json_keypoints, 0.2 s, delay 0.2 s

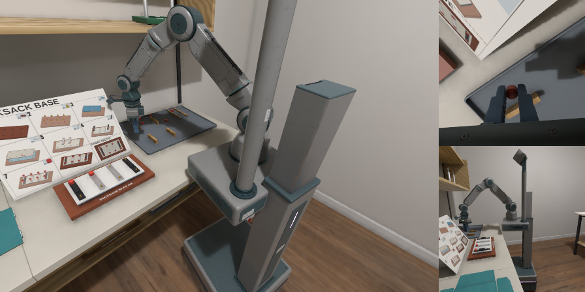R 510 304 88, 0 0 -100, 94 -35 0, 16. Base. Camera -375 513 593, 64 -53 -56, -59 -80 8
{"arm": {"points": [510.1, 303.6, 207.8, 493.6, 309.9, 87.8, 527.0, 297.5, 87.9]}, "base": [0.0, 0.0, 0.000]}

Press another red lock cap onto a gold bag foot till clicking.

{"arm": {"points": [428.0, 387.4, 214.3, 418.5, 391.1, 94.3, 437.3, 384.2, 94.3]}}
